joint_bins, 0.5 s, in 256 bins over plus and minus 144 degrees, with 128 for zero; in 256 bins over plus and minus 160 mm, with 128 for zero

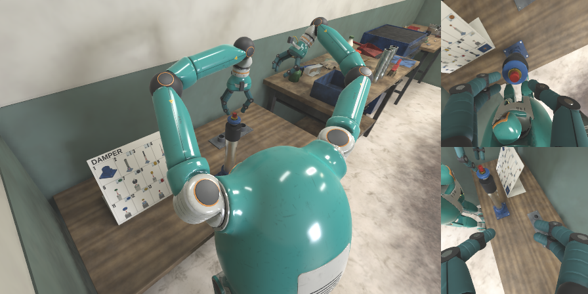R joints 113 86 -79 60 -38 103 -162, 494 -369 487, 5 64 -76, 100 -9 -1, 62, tips 0 -40 139, 12 39 140, -12 39 140. L joints 129 28 -71 81 -64 101 -23, 387 -77 422, 1 3 -100, -29 -96 -3, 45, tips 0 31 145, 12 -31 146, -12 -31 147. Torso joints 464. Base. Camera -279 370 921, 65 -38 -66, -47 -88 5

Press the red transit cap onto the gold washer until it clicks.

128 128 128 128 128 128 128 125 128 128 128 128 128 128 128 128 128 128 140 133 146 134 128 136 90 128 128 128 128 128 128 128 128 128 128 128 128 128
